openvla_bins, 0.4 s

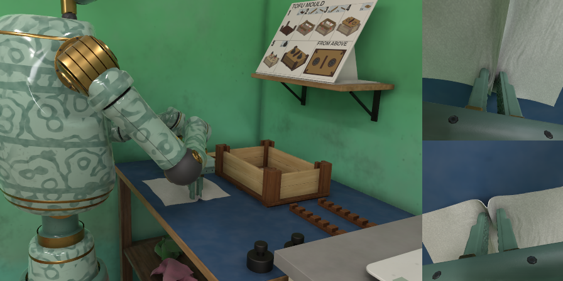R -50 173 1299, -3 97 24, -89 8 -44, 13. L -139 130 1469, -2 97 24, -89 9 -45, 13. Base. Camera 1307, 2 -97 -23

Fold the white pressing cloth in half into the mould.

128 128 128 129 127 128 18 128 128 128 128 128 128 18 128 128 128
